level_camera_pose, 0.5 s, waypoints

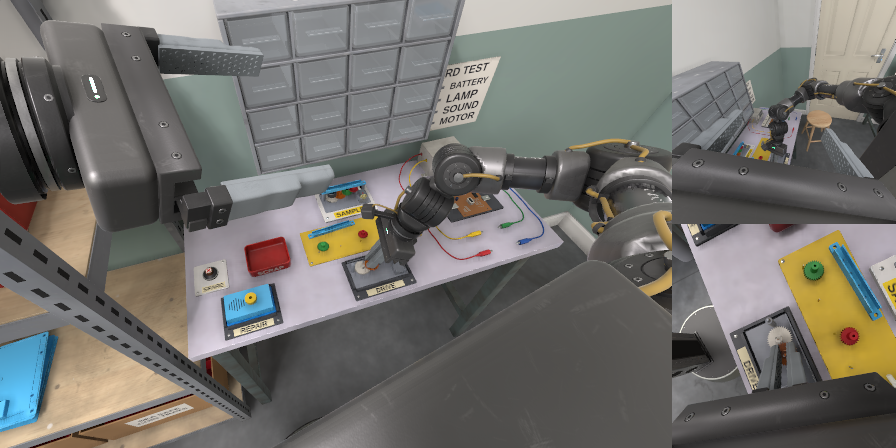R 83 631 392, -42 91 -4, -11 0 99, 9. L -44 135 207, 79 30 54, 47 27 -84, 110. Camera 660, 0 78 62, 100 0 0
R521658348458591496489500599009 L489534302579530554547527416110

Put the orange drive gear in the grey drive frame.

R521658348458591496489500599023
